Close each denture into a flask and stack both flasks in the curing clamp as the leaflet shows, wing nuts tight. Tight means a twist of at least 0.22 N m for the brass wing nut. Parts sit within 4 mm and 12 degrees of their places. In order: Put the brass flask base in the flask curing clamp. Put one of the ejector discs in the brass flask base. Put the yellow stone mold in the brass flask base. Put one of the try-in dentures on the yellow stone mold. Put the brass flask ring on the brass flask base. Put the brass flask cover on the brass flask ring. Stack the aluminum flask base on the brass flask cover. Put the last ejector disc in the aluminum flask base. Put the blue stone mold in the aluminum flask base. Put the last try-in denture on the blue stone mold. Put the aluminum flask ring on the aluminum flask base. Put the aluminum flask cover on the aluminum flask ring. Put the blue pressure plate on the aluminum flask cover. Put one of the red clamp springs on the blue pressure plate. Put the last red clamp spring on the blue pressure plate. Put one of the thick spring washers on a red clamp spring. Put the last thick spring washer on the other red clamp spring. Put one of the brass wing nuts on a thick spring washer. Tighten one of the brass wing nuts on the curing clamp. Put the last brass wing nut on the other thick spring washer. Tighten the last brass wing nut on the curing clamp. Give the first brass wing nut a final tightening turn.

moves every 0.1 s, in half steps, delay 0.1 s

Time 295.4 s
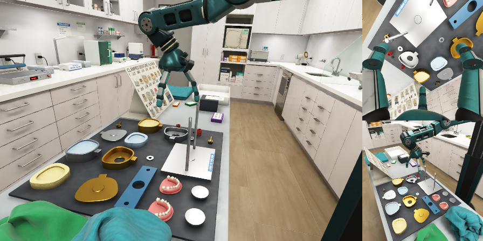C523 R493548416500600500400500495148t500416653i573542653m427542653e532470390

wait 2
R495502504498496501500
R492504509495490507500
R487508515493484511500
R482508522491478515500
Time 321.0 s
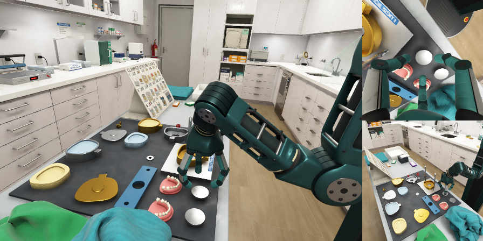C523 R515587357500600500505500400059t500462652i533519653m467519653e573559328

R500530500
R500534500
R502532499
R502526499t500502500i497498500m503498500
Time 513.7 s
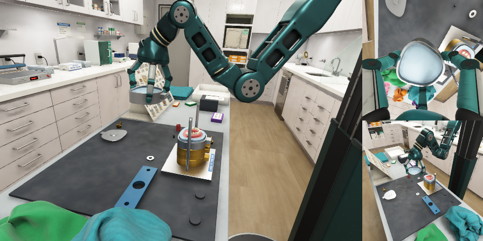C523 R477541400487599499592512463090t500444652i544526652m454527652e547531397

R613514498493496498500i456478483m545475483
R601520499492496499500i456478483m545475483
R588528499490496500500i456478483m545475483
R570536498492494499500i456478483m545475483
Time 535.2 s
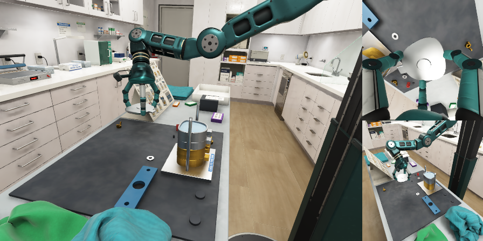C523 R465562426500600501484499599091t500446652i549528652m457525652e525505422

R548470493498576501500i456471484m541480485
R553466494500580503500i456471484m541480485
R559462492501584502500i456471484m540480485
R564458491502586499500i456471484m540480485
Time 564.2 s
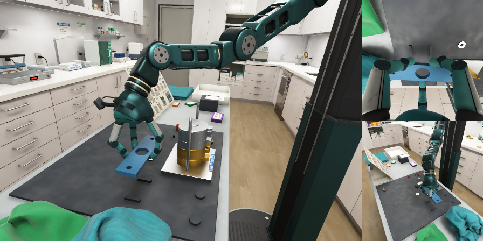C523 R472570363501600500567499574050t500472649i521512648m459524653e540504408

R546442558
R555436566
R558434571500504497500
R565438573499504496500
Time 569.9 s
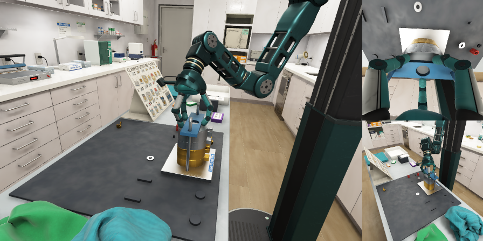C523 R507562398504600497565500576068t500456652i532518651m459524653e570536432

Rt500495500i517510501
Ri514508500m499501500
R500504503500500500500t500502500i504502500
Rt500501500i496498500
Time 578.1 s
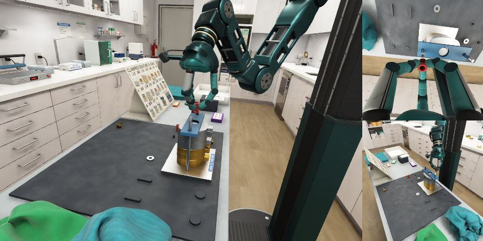C523 R509542380500600500560500580013t500485651i513507651m488507651e562529419

R490504500i466479471m534479470
R490504500i466479471m534479470
R493506501i466479471m534479470
R497508500i466479471m534479470
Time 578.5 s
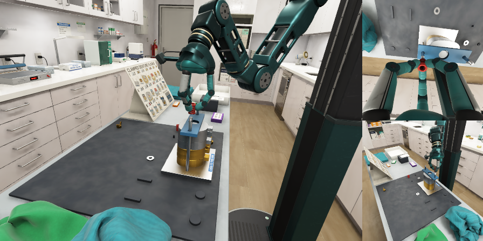C523 R507543380500600500560500580013t500485651i513507651m488507651e561529419

R501510502i466479471m534479470
R501510502i466479471m534479470
R500510500i466479471m534478470
R500510500i466479471m534478470
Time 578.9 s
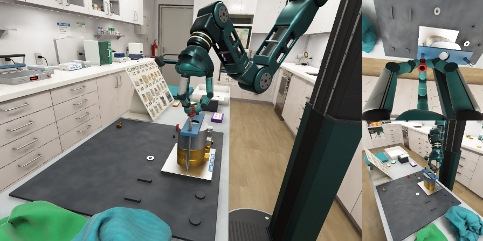C523 R507545380500600500560500580013t500485651i513507651m488507651e562529420

R500510500i466479471m534478470
R500510500i466479471m534478470
R500510500i466479471m534478470
R500512500i466478471m534478470
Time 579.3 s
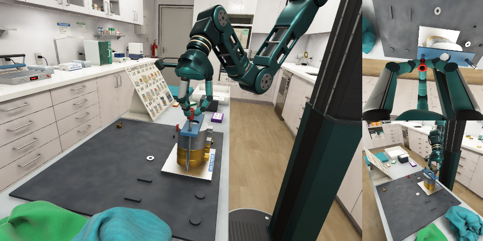C523 R507547380500600500560500580013t500485651i513507651m488507651e563530420

R500512500i466478471m534478470
R500510500i467478471m534478470
R500510500i467478471m534478470
R500510500i467478471m534478470
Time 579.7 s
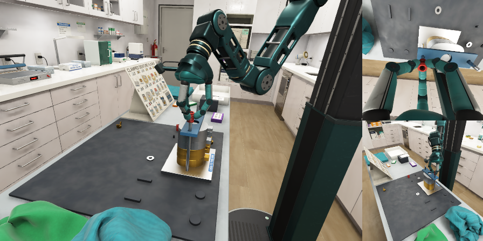C523 R507550380500600500560500580013t500485651i513507651m488507651e564531421

R500510500i467478471m534478470
R500510500i467478471m534478470
R500512500i467478471m534478471
R500512500i467478471m534478471
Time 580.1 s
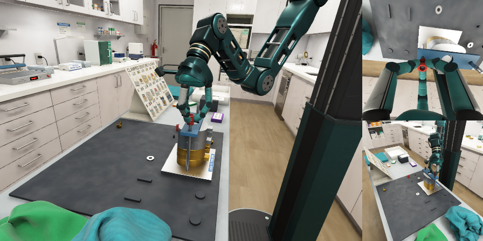C523 R507552380500600500560500580013t500485651i513507651m488507651e565531421

R500510500i467478471m534478471
R500510500i467478471m534478470
R498510501i467478471m534478470
R498510501t500531479i467478471m534478470
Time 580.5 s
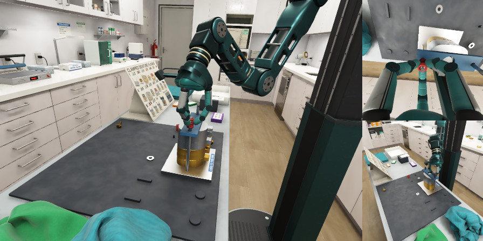C523 R507554380500600500560500580013t500485651i513507651m488507652e566532422

R500510500i467478471m534478470
R500512500i467478471m534478470
R499510498i467478471m534478470
Ri467478471m534478470
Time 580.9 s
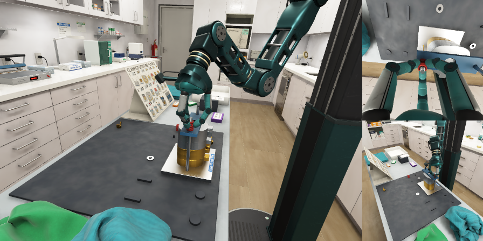C523 R507556380500600500560500580013t500485651i513507651m488507652e567533422

R500502500i467478471m534478470
Ri467478471m534478470
Ri467478471m534478470
Rt500520489i478485485m522485485
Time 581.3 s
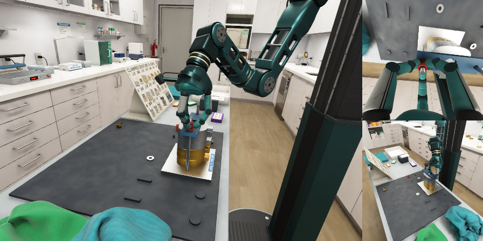C523 R507557380500600499560501580013t500485651i513507651m488507652e567533423

Rt500503498i496497498m504497498
R500500500t500499500i501500500m499500500
Rt500499500
Rt500499500i501501500m499501500
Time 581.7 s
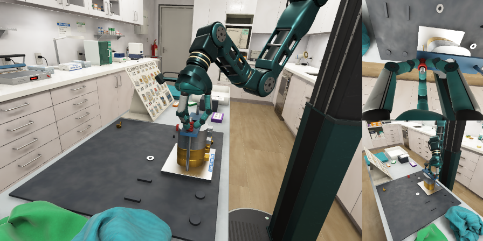C523 R507557380500600499560501580017t500483652i515508652m486508652e567533422

Rt500499500
Rm499500499
Rt500499499i500500499
hold
R498494501499502498500
R498480501499504498500t500501500
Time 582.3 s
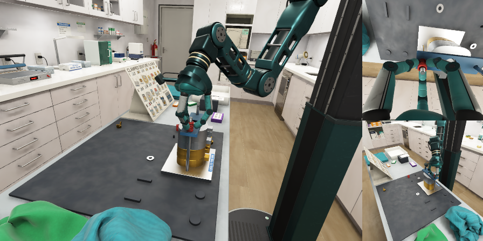C523 R507557380500600500560500580019t500481651i516509651m485509651e567533423

R498464504497506500500
R497452510496508498500
R496448521496510498500m499501500
R493456533499514498500t500499501i501501501m498501501
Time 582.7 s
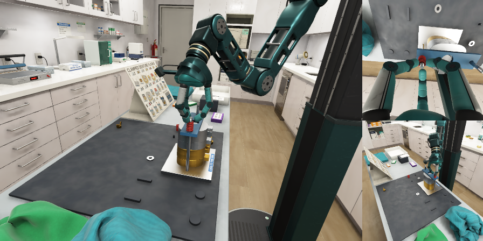C523 R507550381501600497563502578019t500482651i515509651m485509651e564531422

R489470544500516500500t500498501i502501501
R487486558502520499500
R484500574503522500500t500495501i505503501m496502501
R482518590504526499500m496502500
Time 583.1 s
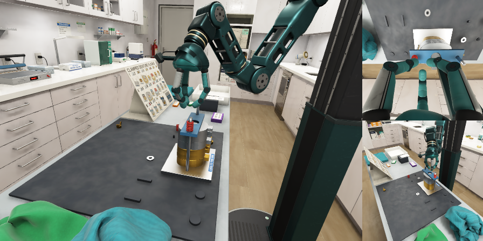C523 R505544390501600497572502570022t500481652i517510652m483510652e561530424

R481530599504528499500t500496500
R482540603503528500500
R483544602503526500500
R488548601503526500500
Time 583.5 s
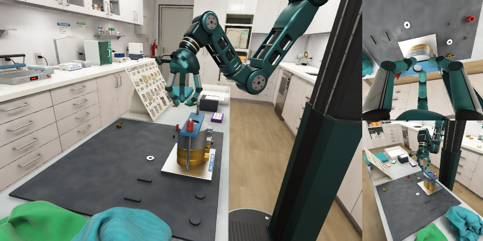C523 R501549410501600499584500555031t500476652i521512653m480512652e564534433

R491550599503526500500
R494554596501524502500
R496556595501524502500
R498558595503524500500
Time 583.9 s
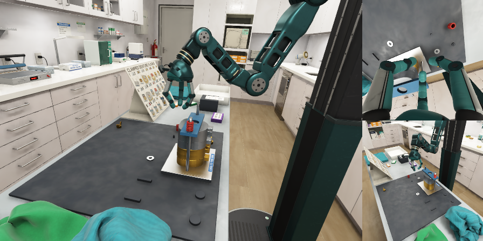C523 R499560430500600499592500538031t500476652i521512653m479512652e570537441

R500560594503524500500
R499562590501524502500
R500564581501524502500
R502560564501522502500
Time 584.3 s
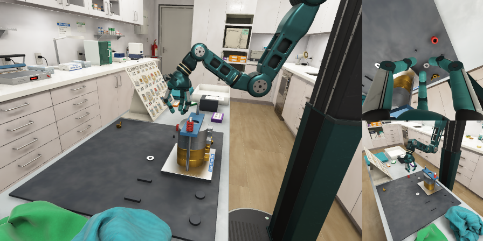C523 R498572450500600500598500522031t500476652i521512653m479512652e576539447

R503552546501520502500
R500538526501514502500
R499524511500508500500
R500512503500504500500
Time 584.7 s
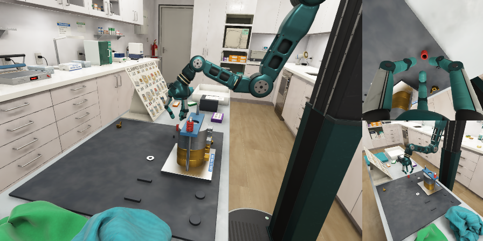C523 R498583461500600500600500508031t500476652i521512653m479512652e579540449

hold
hold
hold
R501510502
R501520502
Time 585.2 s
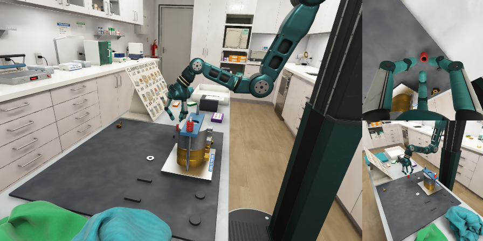C523 R498585461500600500600500506031t500476652i521512653m479512652e579540449

R503530500
R503534500
R501534502
R500526500t500502500i497498500m502499500
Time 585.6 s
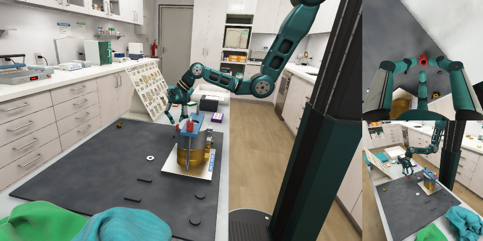C523 R499590461500600500600500506031t500476652i521512653m479512652e580541448

R500516500t500505500i495497500m504498500
R500510500
Rt500505500i495497500m504498500
R500502500t500505500i495497500m504498500
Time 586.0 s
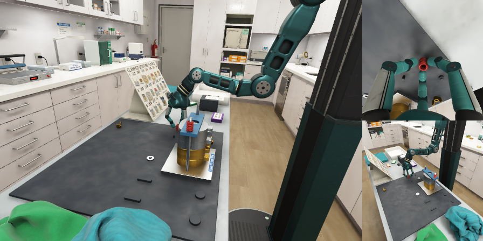C523 R499594461500600500600500506024t500480652i517510653m482510652e581541448

Ri495497499m504498500
Rt500505500i497498499m504498500
Rt500506497i491495495m508496496
Rt500517490i476486484m522487485
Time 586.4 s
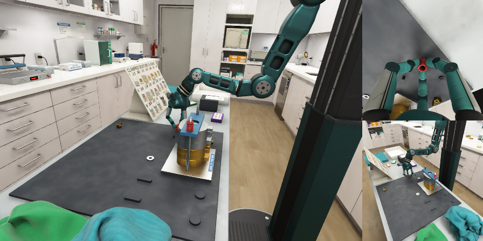C523 R499594461500600500600500506017t500483653i515508653m485509653e581541448

Rt500526483i466480472m533481473
Rt500521487i472484479m527485480
Rm526485482
Rt500520488
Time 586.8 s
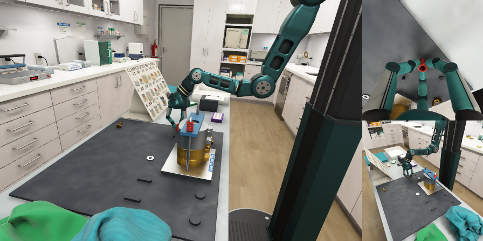C523 R499595461500600500600500506013t500485651i513508652m487508651e581541448

R500498500
R500486497500496500500
R501472494500492500500
R505450483500488500500
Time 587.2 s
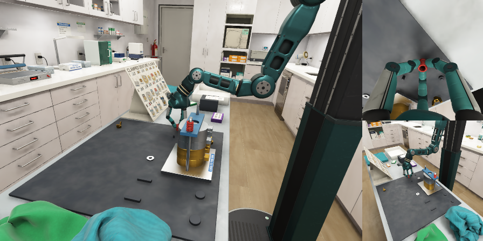C523 R499594461500600500600500507013t500485651i513508652m487508651e581541448

R512434470500484500500
R518422455500478500500t500522487i471483478m527485480
R524420446500476500500t500525485i468481474m530483477
R524420440499476498500t500527482i465479469m533481472
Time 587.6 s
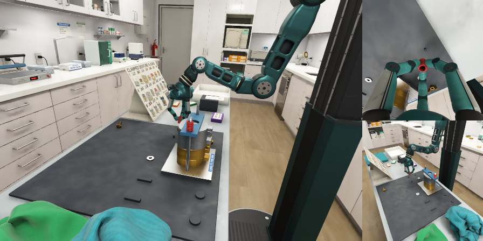C523 R501581455499600500598501518013t500485651i513508652m487508651e581541447

R525422437499478498500t500529481i463479468m534480471
R526422436499478498500
R526424436499478498500t500528481
R527424433499478498500
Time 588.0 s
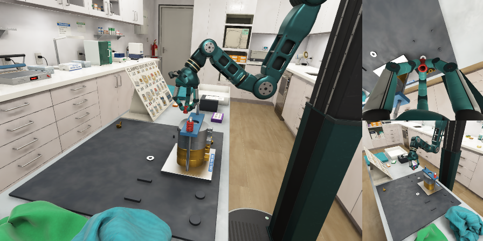C523 R506564443499600500594501534013t500486651i513508652m487508651e580541445

R525426432499478498500
R527430431499478498500
R525436432499478498500
R523450436499478498500
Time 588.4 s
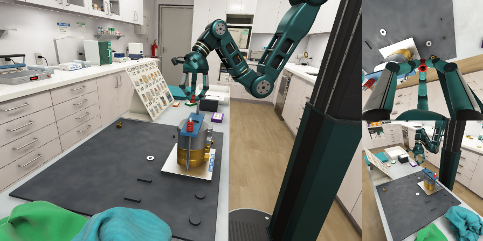C523 R512549429499600500587501549013t500486651i513508652m487508651e574539441

R518464442499480498500
R515482450499484498500t500526483i466480470m532482474
R511494459499486498500t500520488i471483478m526486481
R509504473499488498500t500520489i472483480m525486483
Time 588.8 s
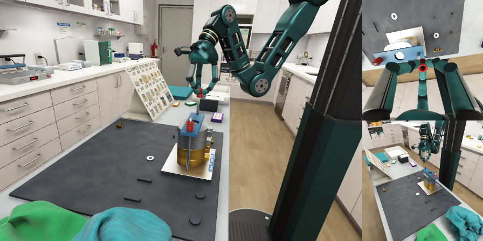C523 R516541417499600499579501561013t500486651i513508652m487508651e569536436

R505508486500490500500
Ri472483479
R499502498499498498500
hold
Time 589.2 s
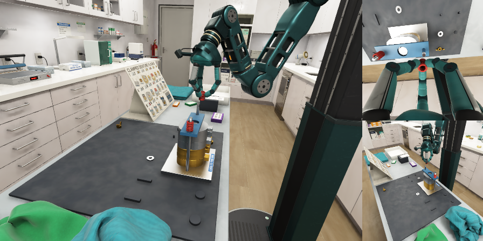C523 R517542413500600500575501566013t500485651i513508652m487508651e570537435

hold
hold
R498500501
R495502504501500502500
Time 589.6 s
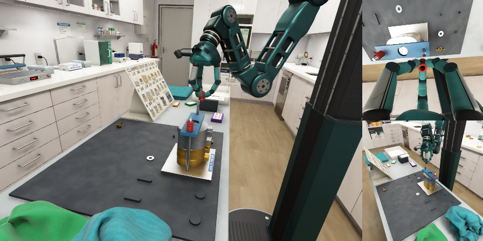C523 R517542413500600499575500566013t500485651i513508652m487508651e570537435

R492504506
R492506506
R494506505
R494504505
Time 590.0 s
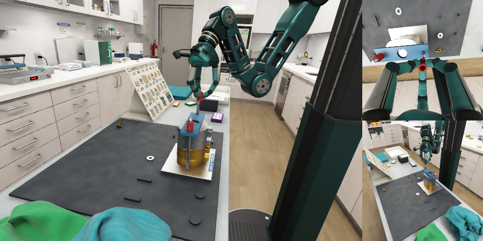C523 R516543414500600499575500566013t500485651i513508652m487508651e570537435

R495506504500502500500
R498508501
R500510500
R500510500
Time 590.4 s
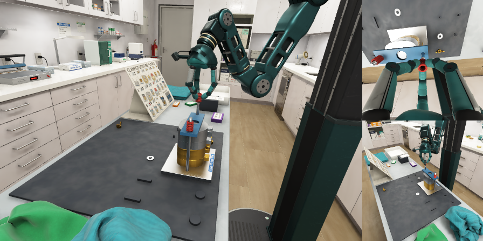C523 R515545414500600499575500566013t500485651i513508652m487508651e570537436

R500510500
R500510500
R500510500i473483479m525486483
R500510500i473483479m525487483
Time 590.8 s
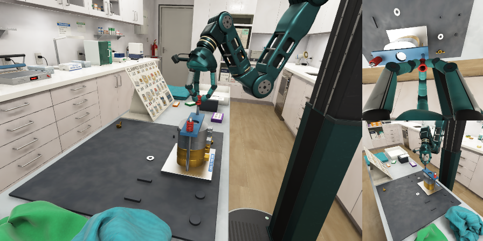C523 R515547414500600499575500566013t500485651i513508652m487508651e572538436

R500510500i473483479m525487483
R500510500i473483479m525487483
R500510500i473483479m525487483
R500510500i473483479m525487483
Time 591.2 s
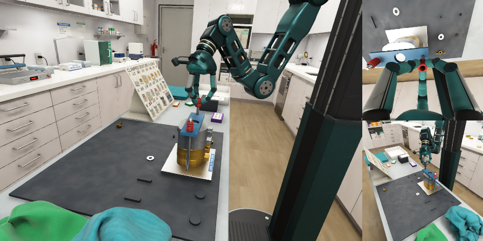C523 R515549414500600500575500566013t500485651i513508652m487508651e574538437

R500510500i473483479m525487483
R500510500i473483479m525487483
R500510500i473482479m525487483
R500512500i473482479m525487483
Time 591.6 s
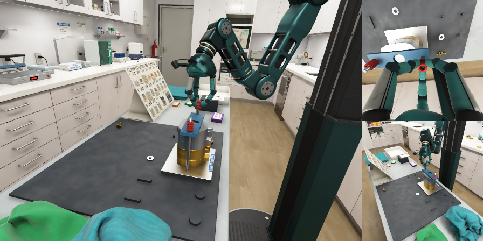C523 R515551414500600499575500566013t500485651i513508652m487508651e575539437

R500512500i473482479m525487483
R500510500i473482479m525487483
R500510500i473482479m525487483
R500510500t501521488i473482479m525487483
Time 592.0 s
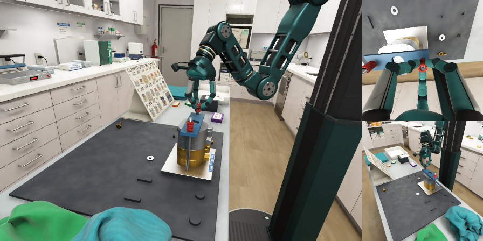C523 R515554414500600500575500566013t500485651i513508652m487508651e577539437

R500510500t501521488i473482479m525487483
R500510500t501521488i473482479m525487483
R500510500t501521488i473482479m525487483
R500510500t501521488i473482479m525487483
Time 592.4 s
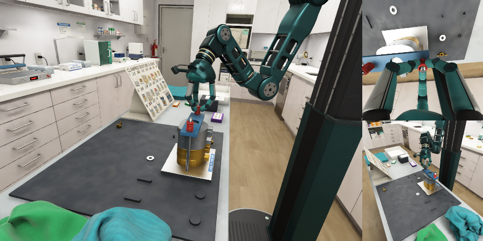C523 R515556414500600500575500566013t500485651i513508652m487508651e578540438

R500508500t501521488i473482479m525487483
Rt501521488i473482479m525487483
Rt501523485i470480475m528485479
Rt501526483i467479471m531483475
Rt501529481i464477467m534481472
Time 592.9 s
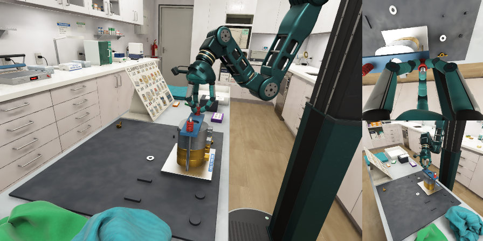C523 R515557414500600499575501566013t500485651i513508652m487508651e579540438

Rt500515492i479487486m519490488
R500500500t500499500i500500501m500500501
Ri501500500m499500500
Rt500498500i501501500m499501500
Rt500498500i501501499m499501499
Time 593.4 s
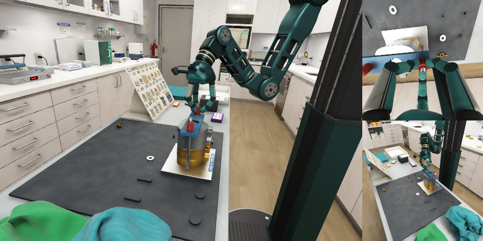C523 R515557414500600499575500566017t500483651i515509653m485509652e579540438

Rt500498500i502501500m498501500
Ri501501500m498501500
hold
Rt500499500i502501499
R500492500t500498501i502501500m499501501
R500478500
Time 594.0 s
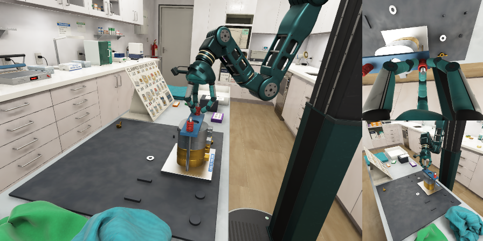C523 R515557414500600500575500566022t500481651i517510652m483510652e579540438

R500460503t500498501
R501446504497500500500
R500446510497502500500
R498458520500504500500
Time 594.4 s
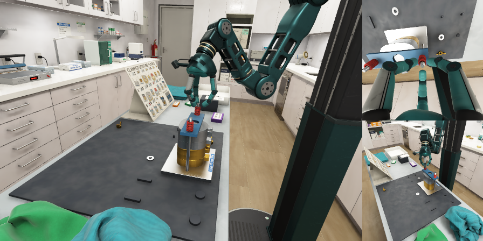C523 R515549415500600499575501566025t500479652i518510652m482510653e574538437

R497482528502506499500t500495500i505503500m495503500
R497510535502508499500
R496542541502510499500
R495568549502512499500t500498500
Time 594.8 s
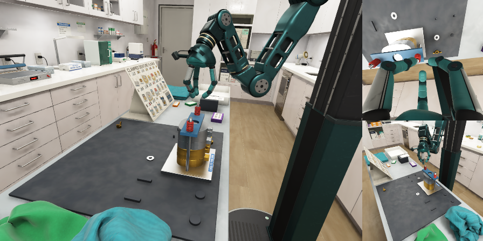C523 R514545420500600499578501563032t500475653i521512652m479512653e571537438

R497586551502514499500
R499594547500518500500
R499600541501520502500
R500602536501522502500
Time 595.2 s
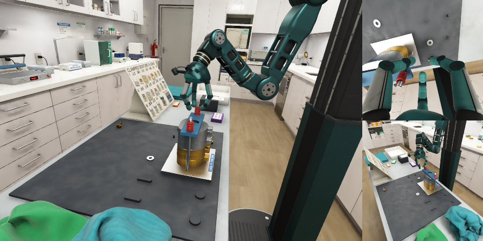C523 R514562430501600499584500554036t500473653i523513652m477513653e582541442

R501596530501522502500
R499582521501518502500
R500564513501514502500
R499544506501510502500
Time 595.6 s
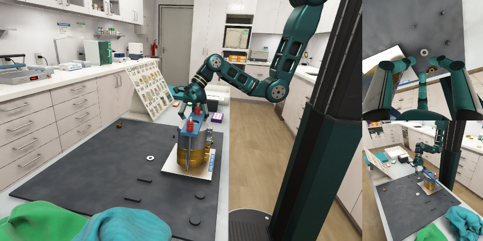C523 R514581437501600500591499541036t500473653i523513652m477513653e592543443

R500526503
R500510500500502503500
hold
hold
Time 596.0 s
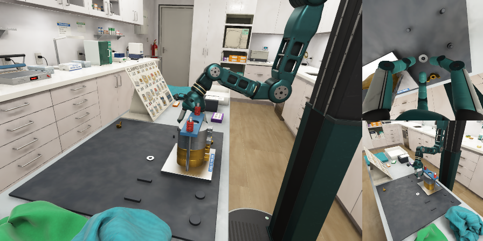C523 R514588437500600500593500537036t500473653i523513652m477513653e595543443

R500510500
R500520500
R502530499
R500534500
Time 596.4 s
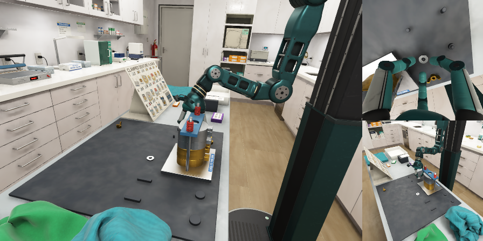C523 R514590437500600500593500537036t500473653i523513652m477513653e595543443

R500532500
R500526500t500503500i498499500m503498500
R500518500t500505500i496498500m505497500
R500512500t500505500
